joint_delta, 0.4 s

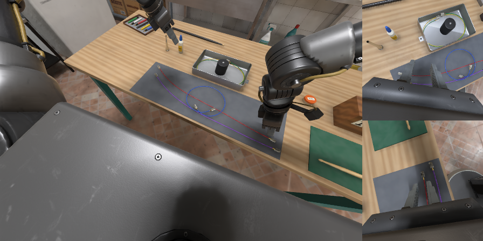R joints 120 6 -129 124 -72 20 114, 403 -228 61, -8 -47 -88, -99 17 0, 21. L joints 124 45 -115 104 -57 13 -67, 597 263 190, 36 -30 -88, -64 -76 0, 40. Torso joints 615. Base. Camera 108 24 487, 42 17 -89, 38 -92 0

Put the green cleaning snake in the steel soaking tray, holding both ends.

R444486473483516451525497 B500500500
